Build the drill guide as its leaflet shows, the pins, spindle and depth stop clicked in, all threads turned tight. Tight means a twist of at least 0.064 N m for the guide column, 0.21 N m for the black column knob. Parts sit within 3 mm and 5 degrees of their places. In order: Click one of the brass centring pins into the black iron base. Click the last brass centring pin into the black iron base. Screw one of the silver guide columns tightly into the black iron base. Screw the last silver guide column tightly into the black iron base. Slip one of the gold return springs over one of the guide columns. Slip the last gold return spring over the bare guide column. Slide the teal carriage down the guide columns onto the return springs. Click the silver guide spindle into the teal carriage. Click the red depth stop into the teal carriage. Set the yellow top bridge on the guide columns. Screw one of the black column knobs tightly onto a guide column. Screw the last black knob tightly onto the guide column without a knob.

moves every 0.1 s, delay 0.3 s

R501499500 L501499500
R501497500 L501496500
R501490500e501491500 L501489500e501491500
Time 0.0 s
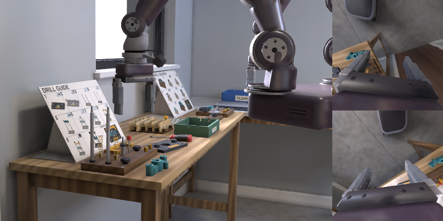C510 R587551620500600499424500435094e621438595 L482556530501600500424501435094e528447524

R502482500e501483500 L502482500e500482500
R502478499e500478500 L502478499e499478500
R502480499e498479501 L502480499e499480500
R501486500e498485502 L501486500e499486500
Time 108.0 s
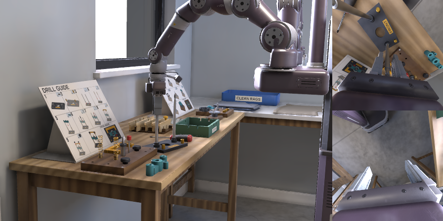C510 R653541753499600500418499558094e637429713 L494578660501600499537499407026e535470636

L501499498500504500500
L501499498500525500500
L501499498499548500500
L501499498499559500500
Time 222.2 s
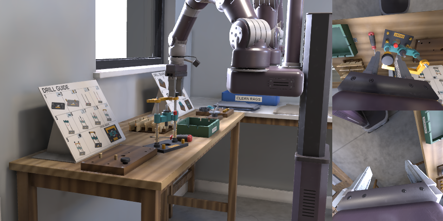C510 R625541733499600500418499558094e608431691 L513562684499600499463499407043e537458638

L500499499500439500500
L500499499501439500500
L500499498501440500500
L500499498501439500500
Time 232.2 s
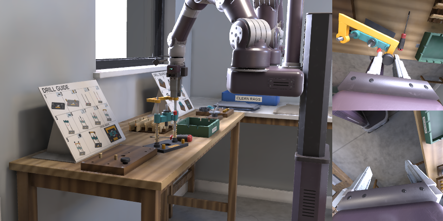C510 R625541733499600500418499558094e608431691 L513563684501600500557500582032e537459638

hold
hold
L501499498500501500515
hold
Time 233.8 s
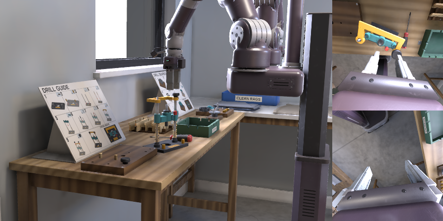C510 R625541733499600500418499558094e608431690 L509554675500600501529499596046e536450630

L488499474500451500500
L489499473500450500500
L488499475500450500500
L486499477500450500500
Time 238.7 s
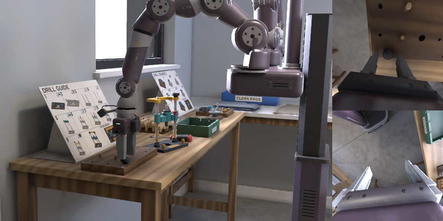C510 R624541733499600500418499558094e608432689 L470603587500600500544500590050e497482585

L501502500
hold
hold
L500500499500500500460
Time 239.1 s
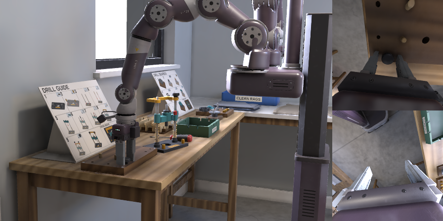C510 R624541733499600500418499558094e608432690 L470608587500600500544500590050e496486585

L500500499500500500460
L500499500500500500467
hold
hold
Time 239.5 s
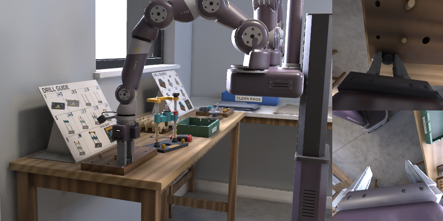C510 R624541733499600500418499558094e608432690 L470608587500600500544500590031e496486585

L501497499
L501494499
L501491499
L501489500
L501489500
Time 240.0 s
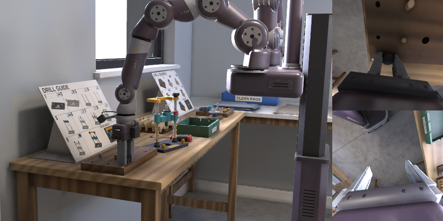C510 R624541733499600500418499558094e608432690 L470607587500600500544500590031e496485585

L500491500
L501495499
hold
hold
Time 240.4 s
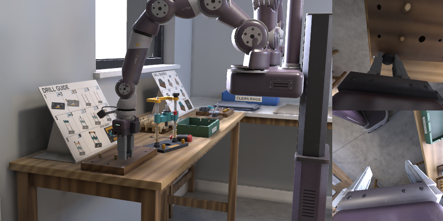C510 R624541733499600500418499558094e608432690 L470603587500600500544500590031e497481585

hold
L501495504500501500500
L501489510500503500500
L502480522500507500500
L503473533500510500500
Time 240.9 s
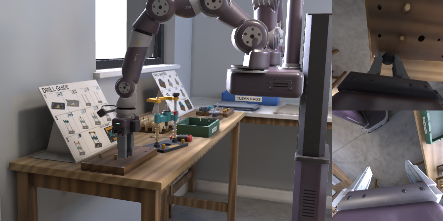C510 R624541733499600500418499558094e608432690 L470602588500600500545500589031e497480585

L505468541500512500500
L507466544501513500500
L510465546501514499500
L512465545501514499500
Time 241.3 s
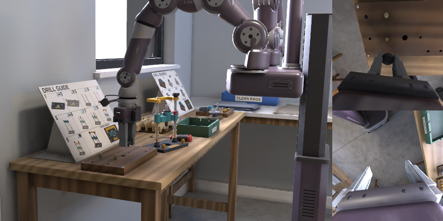C510 R624541733499600500418499558094e608432690 L471592600500600499556501583031e502472594

L515465544500514499500
L517465543500514499500
L521465542501514499500
L523465542501514500500
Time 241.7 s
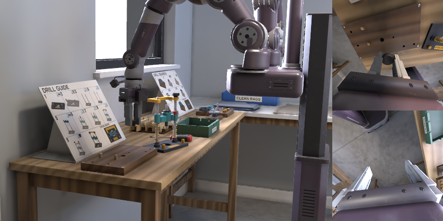C510 R624541733499600500418499558094e608432690 L475577619500600499572501569031e510461605

L527467541501514500500
L529469541500515499500
L529474541500515499500
L526480540501514499500
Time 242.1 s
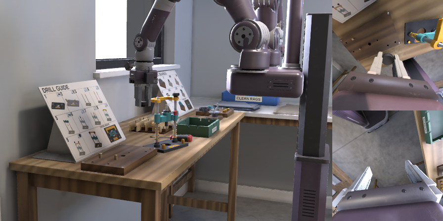C510 R624541733499600500418499558094e608432690 L484563637499600500585501553031e521451612

L519490531501510499500
L511499521501506499500
L505504510500503499500
L502505503
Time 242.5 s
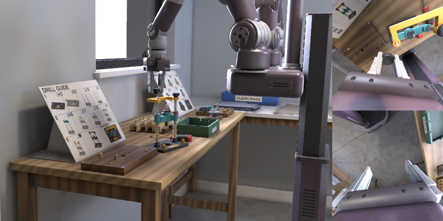C510 R625541733499600500418499557094e608432690 L495554653499600500593501536031e529448619

L500503499
L500501498501500500500
hold
hold
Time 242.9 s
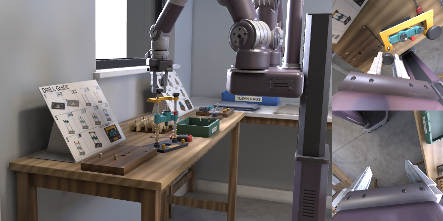C510 R624541733499600500418499558094e608432690 L496556656500600499594500533031e529449621

hold
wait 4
L499500501
L498502505
L498504507
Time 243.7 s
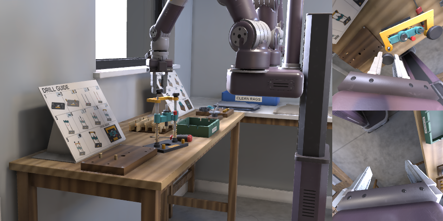C510 R625541733499600500418499558094e608432690 L496556656500600500594500533031e529449621

L498504508
L498504505
L500503501
L500501499501500501500
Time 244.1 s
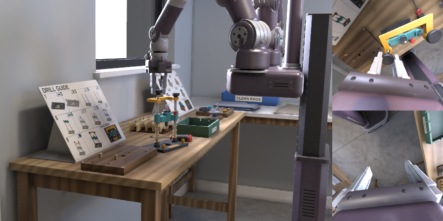C510 R624541733499600500418499558094e608432690 L495558659500600500594500533031e528452623

hold
hold
hold
L501500499
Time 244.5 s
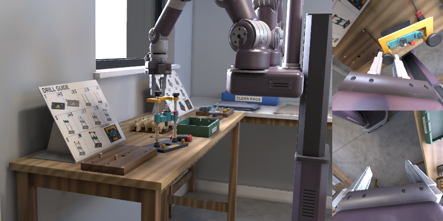C510 R624541733499600500418499558094e608432690 L495559660499600501594500533031e528452623

L501501499
L501502499
L500504499
L500505499
L500504499
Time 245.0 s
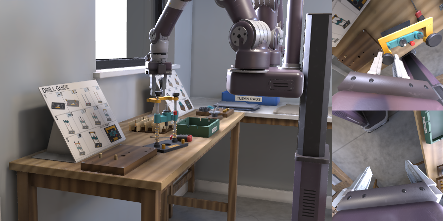C510 R625541733499600500418499558094e608432690 L495559660499600500594500533031e528453624

L500504499
hold
L501501499500500500500
hold
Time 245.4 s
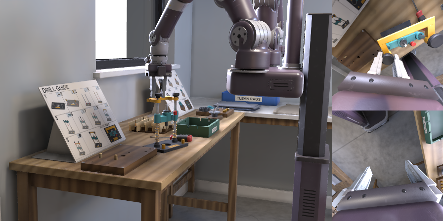C510 R624541733499600500418499558094e608432690 L495561660500600500594500533031e527454624

hold
L501501499500524500500
L501501499500548500500
L501501499500558500500
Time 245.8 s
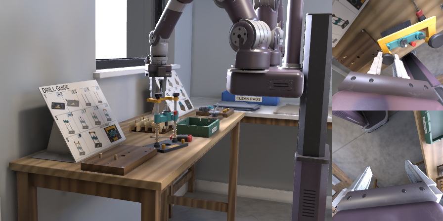C510 R624541733499600500418499558094e608432690 L495561660500600500594500533031e527454624

L501501499499559500500
L501501499499560500500
L501501499500560500500
L502501499500560500500
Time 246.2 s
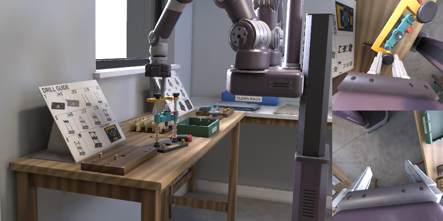C510 R624541733499600500418499558094e608432690 L495562660500600501591500459031e527454624

L502501499499560500500
L502501499499560500500
L502501498499559500500
L502501498499560500500
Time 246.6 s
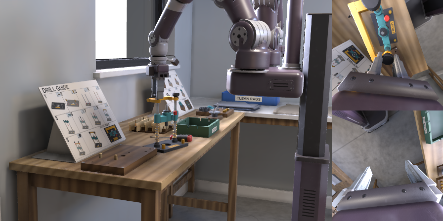C510 R624541733499600500418499558094e608432690 L494562660500600500527500404031e527454624

L502501498499560500500
L502501498499559500500
L502501497499559500500
L501501497499559500500
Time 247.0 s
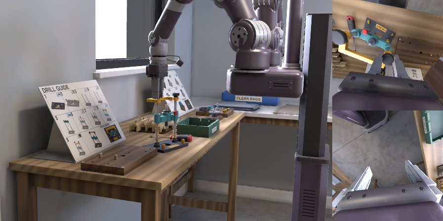C510 R624541733499600500418499558094e608432690 L495562661500600501444501417031e527454624

L501501497499560500500
L501501497499560501500
L501501497499559501500
L501500497499560501500
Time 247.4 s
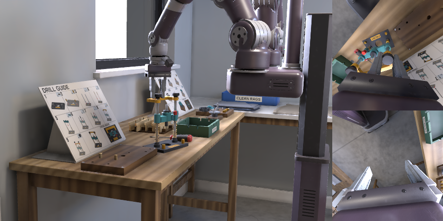C510 R625541733499600500418499558094e608432690 L495562661501600501401501489031e527454624

L500500497499560501500
L500500498499560501500
L500500498499560501500
L500500498500559500500
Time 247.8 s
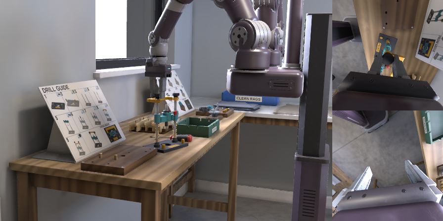C510 R624541733499600500418499558094e608432690 L495562660500600500427500568031e527454624

L500500498500559500500
L500500498500559500500
L500500498500555500512
L500500498500535500500
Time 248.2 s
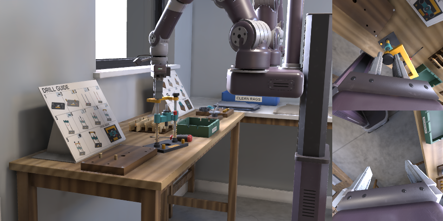C510 R625541733499600500418499558094e608432690 L495562660500600500505500600031e527454624

L500500499500513500500
hold
hold
hold
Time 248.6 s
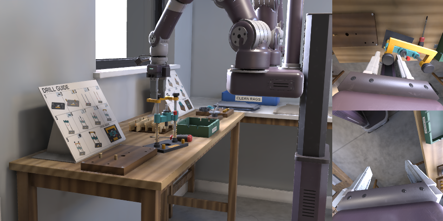C510 R624541733499600500418499558094e608432690 L495562660500600500555500583043e527454624

hold
L500499498500475500500
L500499498500450500500
L500499499500440501500
L501499499500440501500
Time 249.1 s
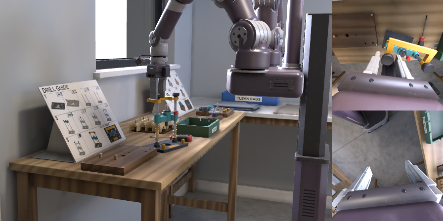C510 R624541733499600500418499558094e608432690 L495562660500600500552500585043e527454624

L501499499501439500500
L500499499501439500500
L500499498500440500500
L500500498500439500500
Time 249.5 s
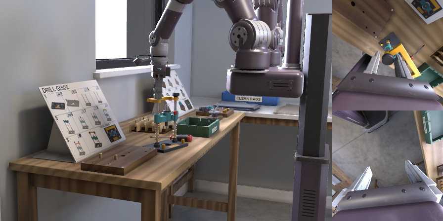C510 R624541733499600500418499558094e608432690 L495562660499600499468500595043e527454624

L500500499501439500500
L500499499501439500500
L501499498500439500500
L501499498500439500500
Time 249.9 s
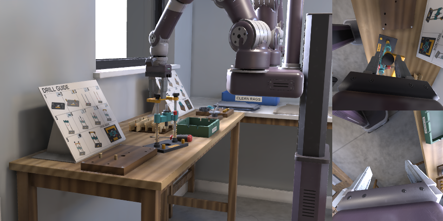C510 R624541733499600500418499558094e608432690 L495562660500600499406500535043e527454625

L500500499501440500500
L500499499501439500500
L500499499501439500500
L500499499501440500500
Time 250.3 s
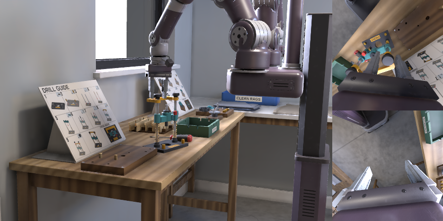C510 R625541733499600500418499558094e608432690 L495562660500600499414500449043e527454624

L501500499501439500500
L501500498500439500500
L500499498500440500500
L500499499501439500500
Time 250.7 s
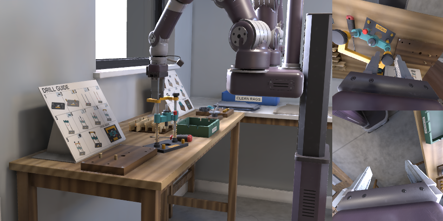C510 R624541733499600500418499558094e608432690 L495562660500600500486500401043e527454624

L500499499501439500500
L500499499501439500500
L500499499501440500500
L500500499500439500500
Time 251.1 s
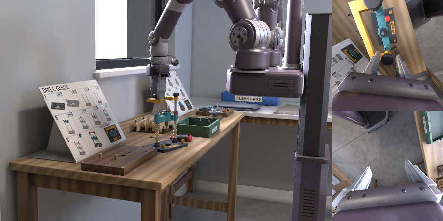C510 R624541733499600500418499558094e608432690 L495562660500600500569500427043e527454624

L500500499500439500500
L500499499500443501460
L501499498501464501460
L501499498501487500466
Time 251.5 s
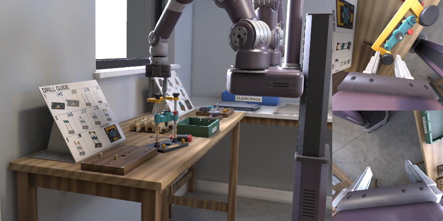C510 R625541733499600500418499558094e608432690 L495562660500600500600500508043e527454624

L501499498500498500500
L501499498500504500500
L501499498500525500500
L501499498500548500500
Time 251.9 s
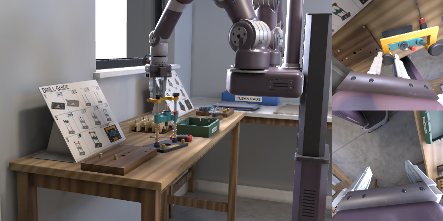C510 R624541733499600500418499558094e608432690 L495562660500600500587500549031e527454624

L501499498499559500500
L501499498499561500500
L501499498499560500500
L501500498500561500500
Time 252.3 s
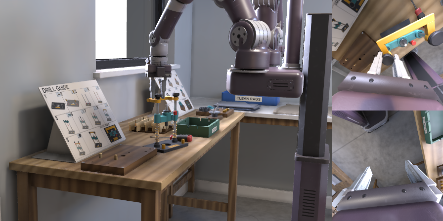C510 R624541733499600500418499558094e608432690 L495562660500600501600500505031e527454624

L501500498500561500500
L501500498499560500500
L501500498499560500500
L501500498499560500500
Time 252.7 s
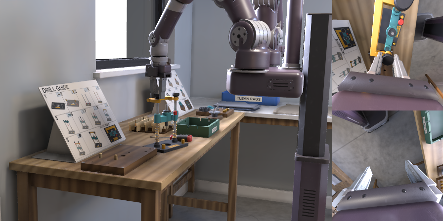C510 R624541733499600500418499558094e608432690 L495562660500600501567501425031e527454624

L501500498499561500500
L501500498499561500500
L501500498499561500500
L501500498499562500500
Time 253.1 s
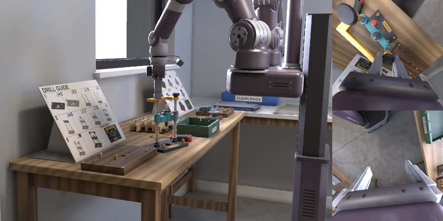C510 R624541733499600500418499558094e608432690 L495562660500600501484501401031e527454624

L501500498499561501500
L501500498499561501500
L501500498499561501500
L501500498499561501500
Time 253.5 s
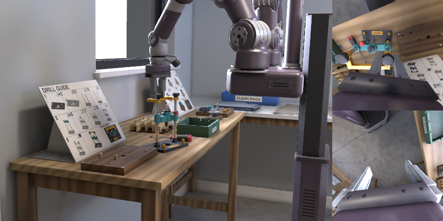C510 R624541733499600500418499558094e608432690 L495562660501600500413501451031e527454624

L501500499500560501500
L501500499500561501500
L501500499500561500500
L501500499500561500500
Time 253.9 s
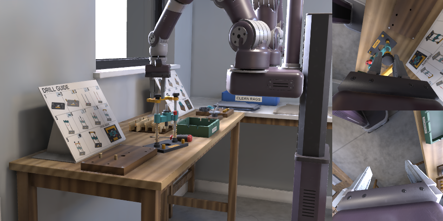C510 R624541733499600500418499558094e608432690 L495562660500600500407501537031e527454624

L501500498500560500500
L501500498500561500500
L501500498500561500500
L501500498500557500511
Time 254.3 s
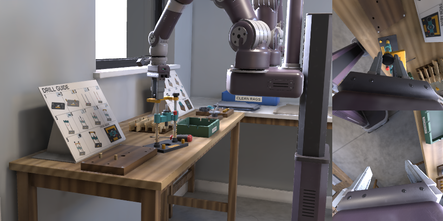C510 R624541733499600500418499558094e608432690 L495562660500600500470500595031e527454625

L501500498500536500500
hold
L500498499500502500500
hold
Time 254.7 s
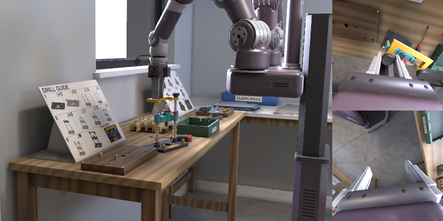C510 R624541733499600500418499558094e608432690 L495562660500600500550500587042e527454624

hold
L500500499
L500500499500496500500
L500499499501475500500
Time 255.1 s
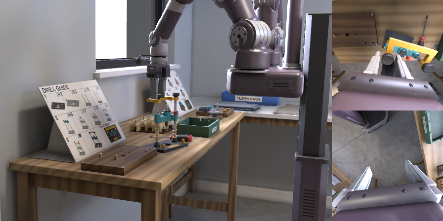C510 R625541733499600500418499558094e608432690 L495562660500600500554500584042e527454624

L500499499501453501500
L500499498500442500500
L500499499500440500500
L500499499500439500500
L500500499500439500500
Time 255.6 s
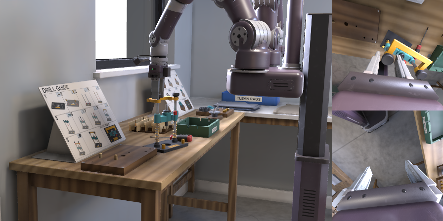C510 R624541733499600500418499558094e608432690 L495562660499600500512500599042e527454624

L500500498501439500500
L500499498501439500500
L501499498500439500500
L501499499500440500500
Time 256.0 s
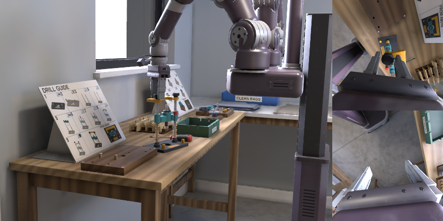C510 R625541733499600500418499558094e608432690 L495562660500600499430501572042e527455625

L501499499500440500500
L500499499501440500500
L500500499501439500500
L500500499500439500500
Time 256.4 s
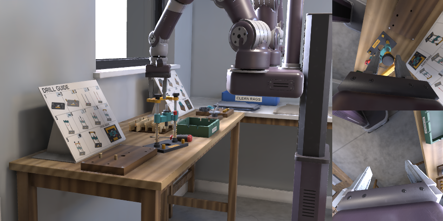C510 R624541733499600500418499558094e608432690 L495562660500600499400500491042e527455625

L500499499500440500500
L500499499501440500500
L500499499501440500500
L500499498500439500500
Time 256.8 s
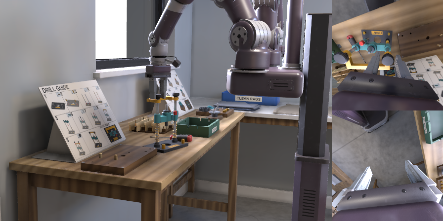C510 R624541733499600500418499558094e608432690 L495562660501600499445500416042e527455625

L500499498500439500500
L501500499501440500500
L501500499501440500500
L500499499501439500500
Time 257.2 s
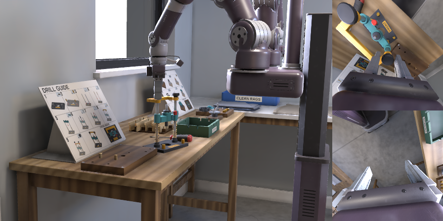C510 R625541733499600500418499558094e608432690 L495562660501600500530500405042e527455624

L500499499500439500500
L500499498500440500500
L500499498500440501500
L500499499500443501460
